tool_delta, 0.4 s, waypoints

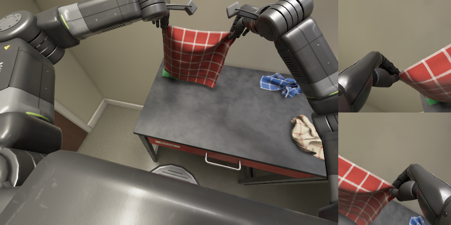R 236 260 505, -8 89 44, 17 -42 89, 0, tips 15 39 125, 17 50 125, 4 49 127, -13 47 122, -28 49 109. L -20 259 567, 0 91 41, -10 41 -91, 0, tips 13 -43 124, 23 -49 125, 4 -50 126, -13 -47 122, -28 -49 109. Base. Head 14 58. Camera 1410, 0 86 52, 100 0 0

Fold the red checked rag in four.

R499501502498487501500t503523491i502487495m501492496r500501500l500501500 L500499502499497499500t504479491i496513494m501507496r500500500l500499500 B500500500
